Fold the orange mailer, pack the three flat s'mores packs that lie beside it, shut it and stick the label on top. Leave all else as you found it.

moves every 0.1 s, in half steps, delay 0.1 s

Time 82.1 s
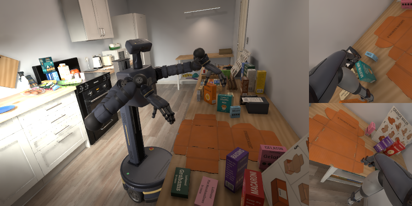C522 R506601443500600500584500446096t515488623i521606624m504606625r487607622l472604602e418595438 L593585512500600500416500554096t515512623i521394624m504394625r487393622l472396602e584568599

hold
Rt500499499i500502499
Rt500492497i500509496m500505498r500503499
Rt499485492i500515491m500514492r500509495l499505497
Rt501480487i500522485m500516489r500515490l499511492
Rt501483487m500515488r500517488l498518484
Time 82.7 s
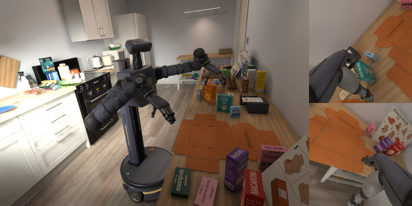C522 R506601443500600500584500446096t515481620i521612621m504612623r487610620l472605602e418595438 L593585512500600500416500554096t515512623i521394624m504394625r487393622l472396602e584568599

Rt499490491i500509491l499514487
Rt500495495i500505495m500508493r500508494
Rt500498497r500506495l499504495
hold
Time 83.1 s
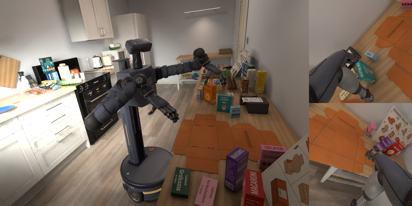C522 R506601443500600500584500446096t515464608i521628608m504627611r487627608l470622587e418595438 L593585512500600500416500554096t515512623i521394624m504394625r487393622l472396602e584568599

Lm500502500
Li498500500m500519499r500511501l500502501
Li496500500m500544485r500542494l502524507
Li495500500m501555462r502564467l506554496
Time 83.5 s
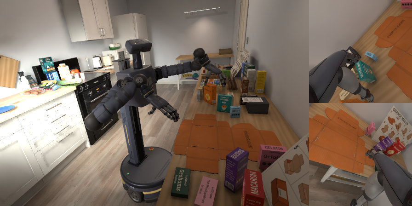C522 R506601443500600500584500446096t516464606i521630607m504630608r487631605l470623586e418595438 L593585512500600500416500554096t515512623i521394624m504395625r487393622l472396602e584568599

Rl500502498 Lm502542456r503552448l507562468
Li498500500m502519468r502524453l504538454
Lm501504487l502512463
Lm501501494l500499483
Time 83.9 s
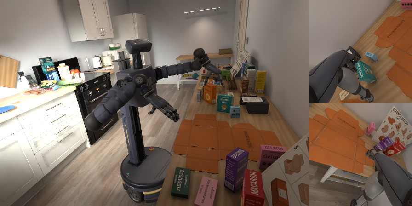C522 R506601443500600500584500446096t516464606i521630607m504630608r487631605l469625584e418595438 L593585512500600500416500554071t515512623i516396624m506456582r490461574l478462577e584568599

Lm500500495r500500498
R500496500 L500496500r500500499
R500486500e500486500 L500486500m500500498e500486500
R500474500e497472501 L500474500l501500499e500472500
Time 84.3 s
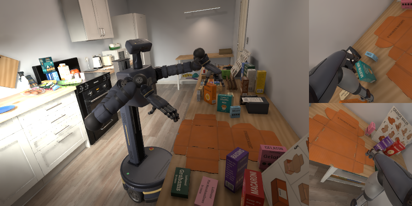C522 R506601443500600500584500446096t516464606i521630607m504630608r487631605l469625583e419595438 L593585512500600500416500554072t515512623i516395624m506456575r490460567l478461560e584568599

R499462502e497460501 L499462502e500462500
R499452502e503458499 L499452502e500456500
R500442500e508454497 L500442500e499450497
R500446500e508454497 L500446500e499450497
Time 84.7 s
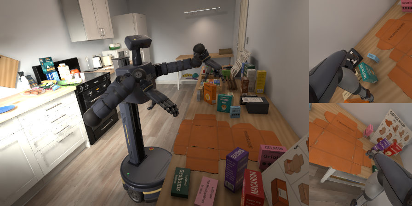C522 R505593443500600500584500446096t516464606i521630607m504630608r487631605l469625583e419587438 L593577512500600500416500554072t515512623i516394624m506456574r490460567l479461560e584560599

R500458500e503460499 L500458500e500458500
R500464500e497462501 L500464500e500462500
R500458500e500458500 L500458500e500458500
R500460500e500458500 L500460500e500460500
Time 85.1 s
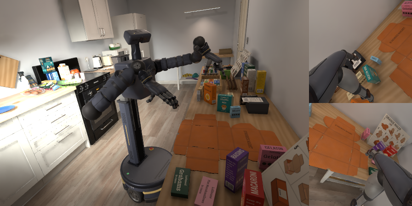C522 R505584443500600500584500446096t516464606i521630607m504630608r487631605l469625583e420578437 L593568512500600500416500554072t515512623i516394624m506456574r490460567l479461560e584551599

R500462500e500462500 L500460500e500462500
R500464500e497462501 L500464500e500464500
R500460500e500460500 L500460500e500460500
R500462500e500462500 L499462502e500462500
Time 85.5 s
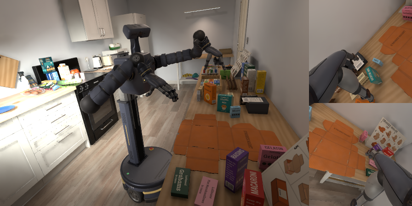C522 R506574443500600500584500446096t516464606i521630607m504630608r487631605l469625583e420569437 L593558512500600500416500554072t515512623i516394624m506456574r490460567l479461560e584542598

R500464500e500464500 L499464502e500462500
R500464500e500464500 L500466500e500464500
R500464500e500464500 L500464500e500464500
R499470502e495464502 L500470500e502468501
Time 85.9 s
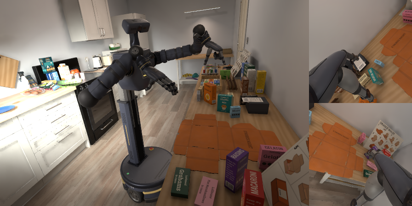C522 R506566443500600500584500446096t516464606i521630607m504630608r487631605l469625583e420561437 L593550512500600500416500554072t515512623i516394624m506456574r490460567l479461560e584534599

R499482502e489470504 L500482500e501476503
hold
hold
hold
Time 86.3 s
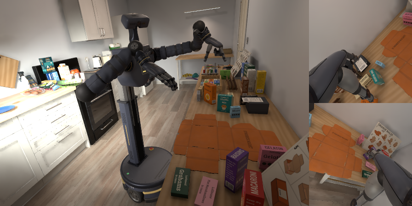C522 R505562443500600500584500446096t516464606i521630607m504630608r487631605l469625583e418555438 L593546512500600500416500554072t515512623i516394624m506456574r490460567l479461560e584529599

hold
hold
B500500499
B500500495
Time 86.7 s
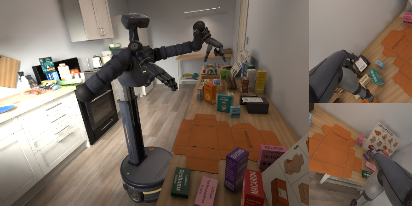C522 R506562443500600500584500446096t516464606i521630607m504630608r487631605l469625583e418555438 L593546512500600500416500554072t515512623i516394624m506456574r490460567l479461560e584529599

B500500488
B500500480
B500500473
R496500498 B500500466
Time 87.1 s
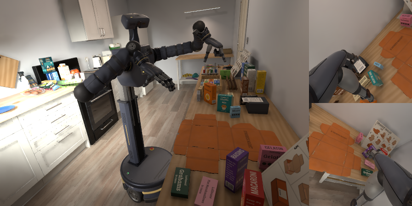C522 R502562442500600500583500444096t516464606i521630607m504630608r487631605l469625583e414555439 L592546508500600500417500556072t515512623i516394624m506456574r490460567l479461560e585529595

L498500499 B500500460
L498500499 B500500454
B500500449
L498498499 B500500444
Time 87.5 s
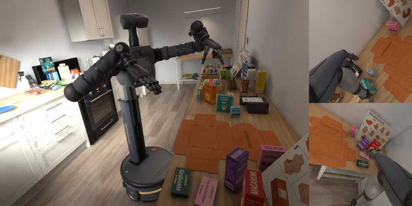C522 R486562437500600500575500434096t516464606i521630607m504630608r487631605l469625583e399555445 L583546493500600500424500565072t515512623i516394624m506456574r490460567l479461560e587529580

B500500439
L498498499 B500500434
B500500429
R497500501 B500500426
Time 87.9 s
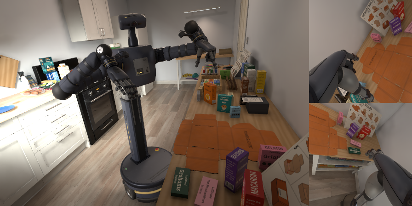C522 R465562435500600500564500423096t516464606i521630607m504630608r487631605l469625583e377555458 L569546474500600500435500576072t515512623i516394624m506456574r490460567l479461560e586529556

B500500423
B500500420
B500500418
L497500501 B500500416
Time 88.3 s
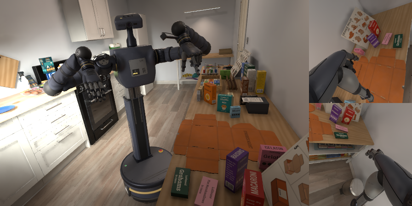C522 R429562438500600500543500410096t516464606i521630607m504630608r487631605l469625583e352555480 L540546449500600500457500590072t515512623i516394624m506456574r490460567l479461560e579529527

B500500415
B500500415
R499498502 B500500415
B500500415
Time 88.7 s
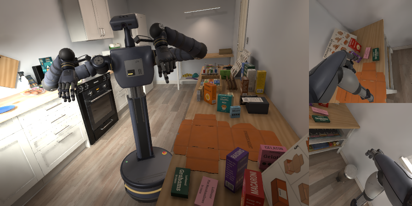C522 R400562447500600500522500402096t516464606i521630607m504630608r487631605l469625583e333555510 L511546434500600500478500598072t515512623i516394624m506456574r490460567l479461560e564529498

B500500416
B500500419
R500500500 B500500421
B500500424
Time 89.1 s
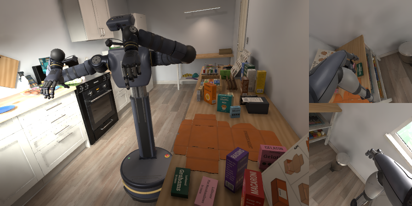C522 R367562469500600500494500400096t516464606i521630607m504630608r487631605l469625583e321555543 L470546425500600500506500600072t515512623i516394624m506456574r490460567l479461560e542529474

B500500428
B500500432
L503498499 B500500436
B500500441
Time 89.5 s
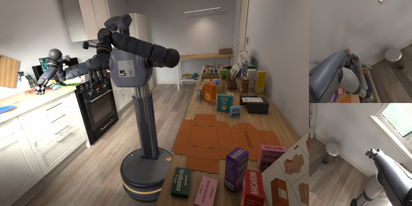C522 R349562488500600500474500403096t516464606i521630607m504630608r487631605l469625583e318555574 L441546425500600500526500597072t515512623i516394624m506456574r490460567l479461560e519529458

B500500446
R503498499 B500500452
L503500499 B500500458
B500500464
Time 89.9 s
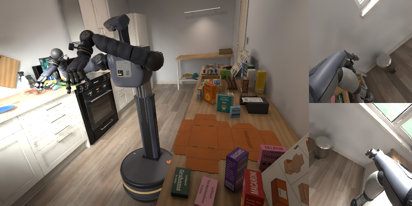C522 R335562510500600500456500410096t516464606i521630607m504630608r487631605l469625583e321555597 L413546431500600500544500590072t515512623i516394624m506456574r490460567l479461560e499529450

R501500498 B500500470
L502500501 B500500477
L503500499 B500500484
R503500497 L505500498 B500500491
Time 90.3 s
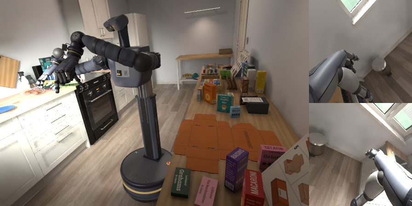C522 R330562521500600500449500414096t516464606i521630607m504630608r487631605l469625583e323555609 L402546435500600500551500586072t515512623i516394624m506456574r490460567l479461560e488529446

B502500497
B512500500
B527500501
B541500501
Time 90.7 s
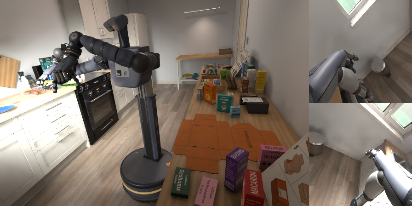C522 R329561523500600500447499415096t516464606i521630607m504630608r487631605l469625583e323556609 L399545436500600500553500585072t515512623i516394624m506456574r490460567l479461560e485529444

B551500501
B557500500
B557500500
B552500500
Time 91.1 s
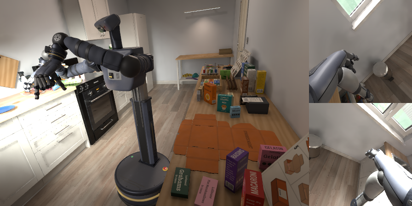C522 R317562504500600500447500415096t516464606i521630607m504630608r487631605l469625583e312556592 L387546417500600500553500585072t515512623i516394624m506456574r490460567l479461560e474529427

B543500500
B531500500
B516500500
B504500502
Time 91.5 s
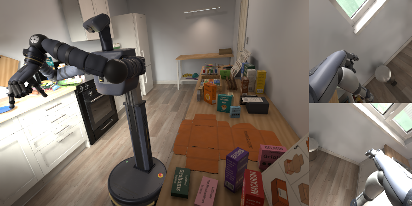C522 R307562488500600500447500415096t516464606i521630607m504630608r487631605l469625583e302556576 L377546400500600500553499585072t515512623i516394624m506456574r490460567l479461560e464529411

B499500507
B499500515
B499500522
B500500529
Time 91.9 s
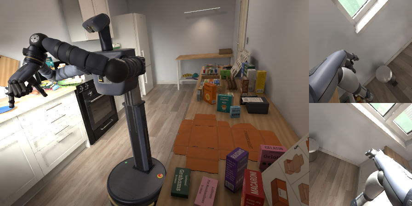C522 R308562486500600500449500414096t516464606i521630607m504630608r487631605l469625583e301556572 L380545400500600500551500586072t515512623i516394624m506456574r490460567l479461560e466529410

B500500535
R503498499 B500500542
L505498503 B500500547
B500500553
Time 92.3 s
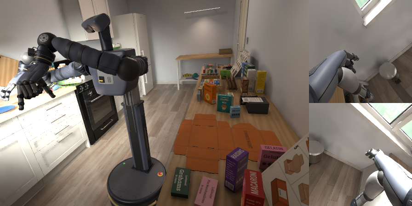C522 R314562472500600500458500409096t516464606i521630607m504630608r487631605l469625583e298556558 L393546394500600500542500591072t515512623i516394624m506456574r490460567l479461560e479529414

B500500558
B500500563
R501500498 B500500567
B500500571
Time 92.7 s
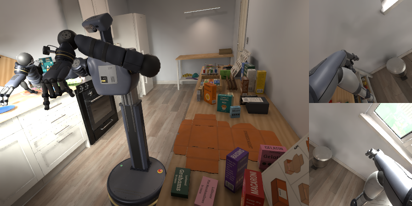C522 R325562455500600500471500404096t516464606i521630607m504630608r487631605l469625583e296556534 L415546390500600500528500596072t515512623i516394624m506456574r490460567l479461560e499529424

B500500575
L502500501 B500500578
L502500501 B500500581
B500500583
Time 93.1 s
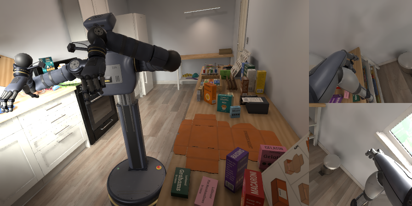C522 R348562430500600500496500400096t516464606i521630607m504630608r487631605l469625583e300556502 L452546389500600500504500600072t515512623i516394624m506456574r490460567l479461560e523529440

B500500584
B500500585
B500500585
B500500585
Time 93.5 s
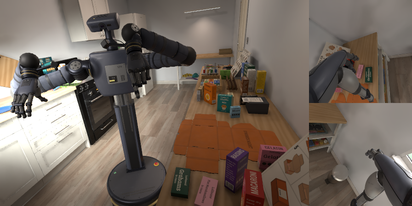C522 R373562413500600500518500402096t516464606i521630607m504630608r487631605l469625583e313556470 L484546396500600500482500598072t515512623i516394624m506456574r490460567l479461560e544529465

B500500584
B500500583
B500500582
B500500579
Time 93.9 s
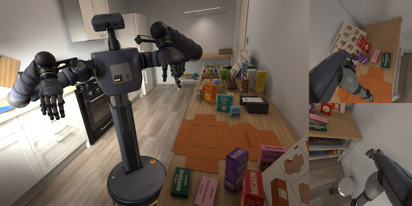C522 R411562401500600500545500411096t516464606i521630607m504630608r487631605l469625583e333556441 L521546415500600500455500589072t515512623i516394624m506456574r490460567l479461560e558529495

B500500576
B500500572
B500500568
B500500563
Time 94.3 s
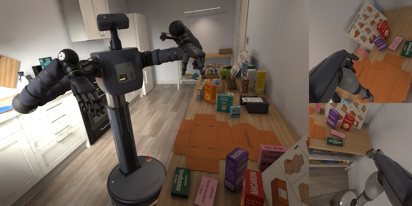C522 R442562399500600500564500423096t516464606i521630607m504630608r487631605l469625583e358556420 L547546438500600500436500577072t515512623i516394624m506456574r490460567l479461560e564529524

B500500558
B500500553
B500500547
L498500499 B500500541
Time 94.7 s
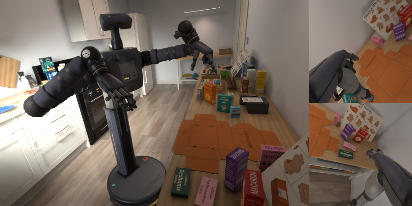C522 R464562402500600500576500434096t516464606i521630607m504630608r487631605l469625583e380556408 L561546457500600500424500565072t515512623i516394624m506456574r490460567l479461560e565529547

R497500501 B500500535
B500500529
R498500499 B500500522
R498500499 L499498497 B500500516
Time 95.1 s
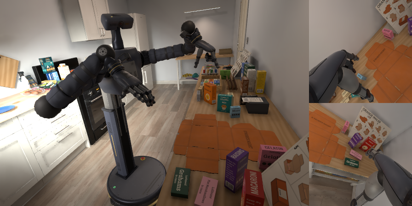C522 R481562406500600500583500445096t516464606i521630607m504630608r487631605l469625583e394556403 L570546474500600500417500555072t515512623i516394624m506456574r490460567l479461560e563529561

R496500498 B500500509
hold
L498500499
hold
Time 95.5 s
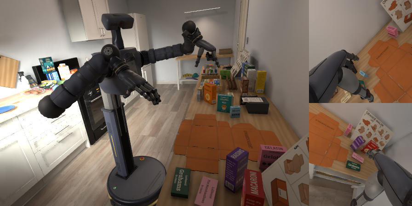C522 R485562408500600500585500447096t516464606i521630607m504630608r487631605l469625583e398555401 L572546478500600500415500552072t515512623i516394624m506456574r490460567l479461560e562529565

hold
hold
R524516496497498497500t500503503i500499500r500495504l501497504 L512536503496510498500t500499500i500501500
R548534491494494495500t500505504i500497502m500499501r500494505l501496505 L522574504492518494500t500492502i500508502m500500499r500499498l500500499
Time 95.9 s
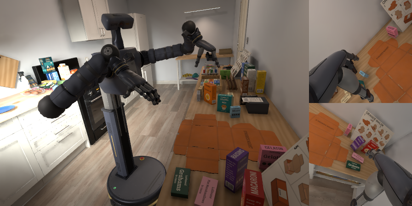C522 R485562407500600500585499447096t516464606i521630607m504630608r487631605l469625583e397555401 L572546478500600499415500553072t515512623i516395624m506456574r490460567l479461560e562529565

R562542489492492494500t500503503i500497503m500497503r500496503l501498502 L531592503490522493500t500497501i500502501m499500500r500499500l500500501
R564540490492494494500t500507506i500492508m500491508r500494504l501496505 L531590503490522493500t500492501i500508501m500500501l500500501
R560540490493494492500t500510508i500489509m500489510r500495504l501495505 L529588504491522491500m500500501
R556538488493494492500t500507506i500498501m500499500r500497503l501498502 L524586505489522491500t500491500i500510500e495552550
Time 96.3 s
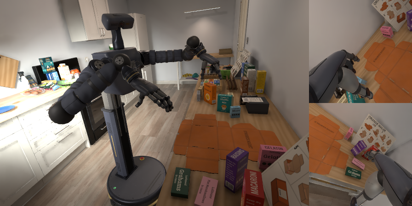C522 R498571405505600495587493452096t515470612i521624612m504625613r487624610l471620590e405563401 L578566478505600493425508566061t515505625i516402626m506456574r490460566l479461560e563542574

R554538487493494492500t500510505i500495502m500498500r500496503l501497503 L524586505489522491500i500504500l500500499e492548551
R558538489493494492500t500499499i500492505m500493505r500493505l500494505 L527588504488522492500t500493500i500505500e489550543
R560540488493494492500t500503501i500490507m500489508r500488508l500489509 L528588502488522492500t500496500i500505500e488548536
R560540488493494492500t500504503i500490507m500489508r500488507l500489508 L530588503489520491500t500492500i500509500e487542534
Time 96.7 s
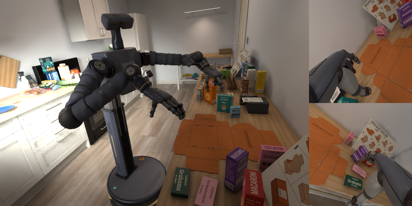C522 R511579402510599490589486457096t515478617i521616618m504618618r487617615l472614595e412570403 L584584478509598484438519576049t515497625i516410626m506456575r490459566l478461559e561553584

R558540489491494491500t500508505i500490506m500488506r500494503 L527588504489520491500t500497500i500503500r500500499
R556538488491494491500t500507504i500489504m500492503r500494502l500494504 L525586503489520491500t500488500i500511500m500500497r500500497l501500498
R558538489492494494500t500507503i500495502r500495501l500498502 L525586503487520490500t500496500i500505500m500500499r500501500l501500500
R558540489492494494500t500511503i500494501m500494500r500492501l500496503 L527584504486520492500t500490500i500508500r500500501
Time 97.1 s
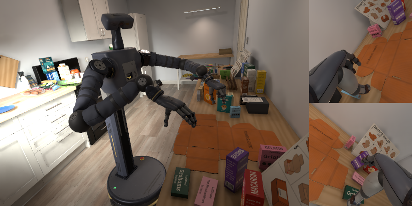C522 R524588399516597485590479462096t515485622i521603625m504605625r488607621l472604602e419576405 L590603479513596474452529583035t515488625i516419626m506456573r490460565l479461558e558562590

R560538490493494492500t500511502i500493500m500494500l501493504 L522572504488516492500t500493500i500505500m500500502
R558538489493494492500m500491500r500491500 L517554501492512494500t500498500i499505500m500500501
R556538488493494492500t500507500i500495500r500495500l501493503 L507530499495508496500t500497500
R556538488491494491500t500506500i500494500m500491500r500492500l500495502 Lt500495499i500506499m500500499r500500499
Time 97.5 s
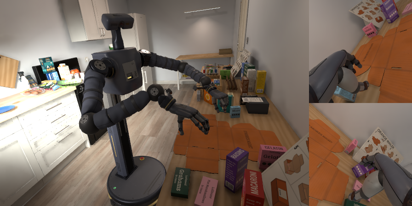C522 R535595397521596481591474467086t515496624i521596625m504599625r488599621l472597606e427582409 L594616479514593467462536585026t515482625i515425626m506456574r490460566l479461559e556567591

R558538489491494491500t500506500i500493500m500494500l500495502 L500500500t500489498i501511498m500500497r500500497l500500498
R558538489493494492500t500510500i500491500m500491500r500491500l499494501 Lt500499500i500500499m500500501r500501500l500500501
R558540489493494492500t500507500m500495500r500495500 Li500496501m500500501r500500501l500500501
R558540489493496492500t500509500i500494500m500492500r500492500l500496500 Li499494501m500500502
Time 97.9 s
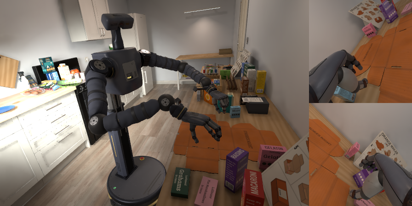C522 R550605394528593476590466473067t515506624i521587625m504588625r488589621l473587610e435586412 L595618479515593466464537585017t515476624i516431624m506457573r490460565l479461559e556568591

R558538489492496494500i500494500l500496500
R558536489490494493500t500508500i500491500m500492500r500492500l500495500
R558536489491494491500t500505500i500495500m500494500r500494500l500496500
R554536492493494492500i500495500r500495500l500496500
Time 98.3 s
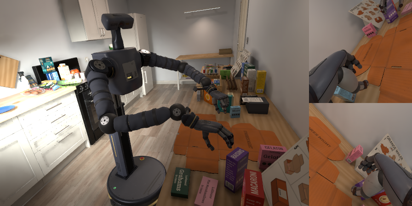C522 R561612392532590472590461478053t515513624i521580625m504581625r488582621l473582609e445588417 L595618479515593466464537585022t515479625i515427625m506457574r490460566l479461560e556568591

R536524494t500503500i500496500m500496500r500495500l500496500
R514510498497500497500t500503500m500496500r500495500l500496500
R503502499t500504500l500497500
Ri500499500m500500501
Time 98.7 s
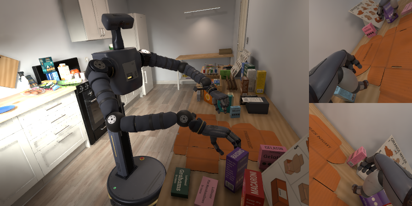C522 R569617391536588469589457482042t515517624i521574625m504575625r488575622l473577609e451589420 L595618479515593466464537585022t515479625i515427625m506457574r490460566l479461560e556568591

Rt500509499i500495500m500498500
Rt500501500i500499500m500499500 L500500500
R500502500i500501500m500499500 L500504500
R500520504 L500520504
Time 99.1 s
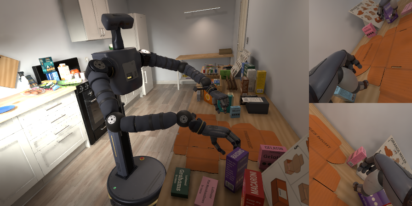C522 R569617391537588469588457482034t515523624i521571625m504573625r488574622l473576609e451589421 L595618479515593466464537585022t515479625i515427625m506457574r490460566l479461560e556568591

R501538507 L499538506
R501544507 L499544506
R503538503 L500538504
R501530503 L501530503
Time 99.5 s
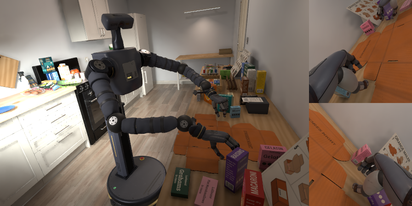C522 R570625392537588469588457482038t515521624i521573625m504573625r488574622l473576609e451591423 L595625480515593466464537585022t515479625i515427625m506457574r490460566l479461560e555570591

R495522502 L497522503
R481512507 L481512507
R467500514 L469502514
R467488514 L469488514
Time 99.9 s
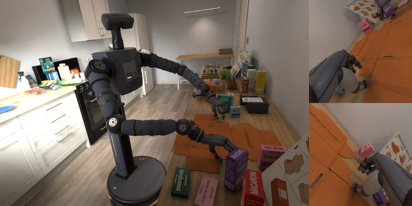C522 R568629392537588469588457482037t515522624i521573625m504573625r488574622l473576609e450594424 L593629481515593466464537585021t515478624i515427625m506457574r490460566l479461560e554573591

R475474511500498500500t500498501 L479474508t500503500i500499500
R475468515500494496500 L490464502501504503500t500502500
R466470526499490488500e446500479 L492462498503510508500t500502500i500498500e524446500
R441484541499482482500e413508484 L484468497508516512500
